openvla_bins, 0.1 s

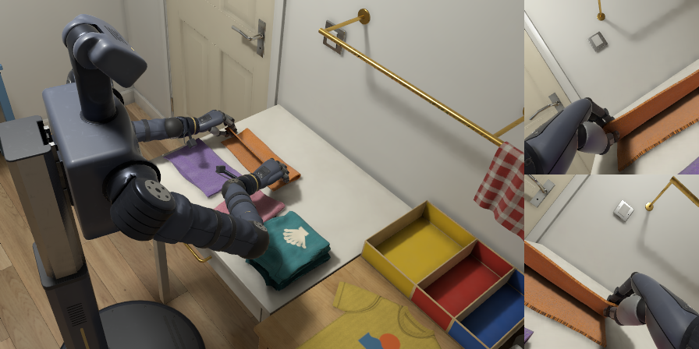R 54 2 1815, 44 23 87, 60 -79 -10, 0, tips 15 40 125, 20 53 126, 4 51 126, -13 47 122, -27 49 109. L -109 -148 1961, 59 38 71, -67 72 18, 0, tips 17 -43 123, 21 -58 126, 3 -52 124, -13 -50 122, -27 -52 109. Base. Camera 2095, 6 -72 -69

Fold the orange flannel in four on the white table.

126 130 129 130 128 126 0 128 128 128 128 128 128 128 128 128 128 128 128 128 128 128 127 130 129 129 130 126 0 128 128 128 128 128 128 128 128 128 128 128 128 128 128 128 128 128 128
